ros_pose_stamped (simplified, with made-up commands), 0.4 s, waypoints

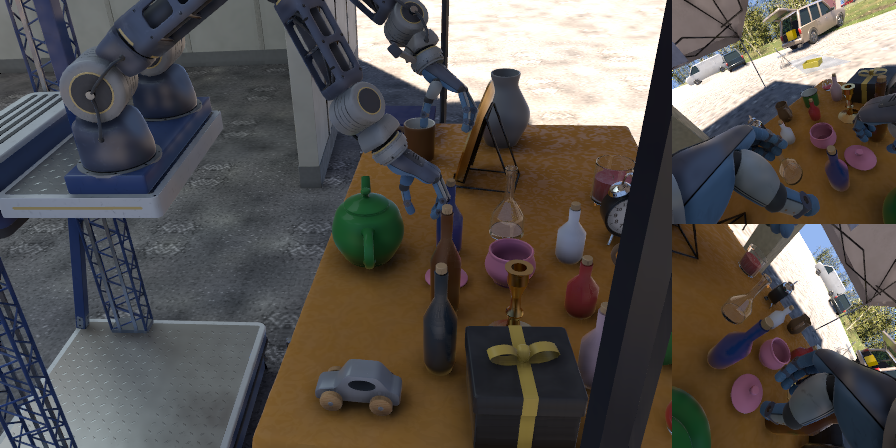R 790 -217 141, 2 -7 -100, 100 -9 3, 28, tips 13 19 104, 18 60 105, 4 60 105, -11 60 102. L 833 -59 237, -12 -40 -91, -96 29 0, 66, tips 13 0 104, 18 -78 105, 3 -78 105, -10 -79 103. Camera 782 -1202 699, -13 85 -51, 99 11 -7
right_pose: {position: {x: 0.7900, y: -0.2168, z: 0.1409}, orientation: {x: 0.738, y: 0.673, z: -0.017, w: 0.033}}
right_gripper: {position: 0.0279}
right_thumb: {thumb_x: 0.0127, thumb_y: 0.0193, thumb_z: 0.1045}
right_index: {index_x: 0.0179, index_y: 0.0597, index_z: 0.1051}
right_middle: {middle_x: 0.0035, middle_y: 0.0599, middle_z: 0.1051}
right_ring: {ring_x: -0.0109, ring_y: 0.0599, ring_z: 0.1020}
left_pose: {position: {x: 0.8326, y: -0.0593, z: 0.2367}, orientation: {x: 0.581, y: -0.785, z: 0.128, w: 0.172}}
left_gripper: {position: 0.0661}
left_thumb: {thumb_x: 0.0131, thumb_y: 0.0003, thumb_z: 0.1044}
left_index: {index_x: 0.0175, index_y: -0.0783, index_z: 0.1050}
left_middle: {middle_x: 0.0033, middle_y: -0.0784, middle_z: 0.1051}
left_ring: {ring_x: -0.0101, ring_y: -0.0792, ring_z: 0.1025}

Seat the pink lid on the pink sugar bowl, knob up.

right_pose: {position: {x: 0.8340, y: -0.2425, z: 0.0647}, orientation: {x: 0.845, y: 0.535, z: 0.000, w: 0.002}}
right_gripper: {position: 0.0276}
right_thumb: {thumb_x: 0.0128, thumb_y: 0.0189, thumb_z: 0.1044}
right_index: {index_x: 0.0178, index_y: 0.0599, index_z: 0.1051}
right_middle: {middle_x: 0.0035, middle_y: 0.0590, middle_z: 0.1051}
right_ring: {ring_x: -0.0110, ring_y: 0.0598, ring_z: 0.1020}
left_pose: {position: {x: 0.8327, y: -0.0593, z: 0.2366}, orientation: {x: 0.581, y: -0.785, z: 0.128, w: 0.172}}
left_gripper: {position: 0.0662}
left_thumb: {thumb_x: 0.0129, thumb_y: 0.0001, thumb_z: 0.1044}
left_index: {index_x: 0.0175, index_y: -0.0789, index_z: 0.1057}
left_middle: {middle_x: 0.0033, middle_y: -0.0780, middle_z: 0.1052}
left_ring: {ring_x: -0.0100, ring_y: -0.0787, ring_z: 0.1022}
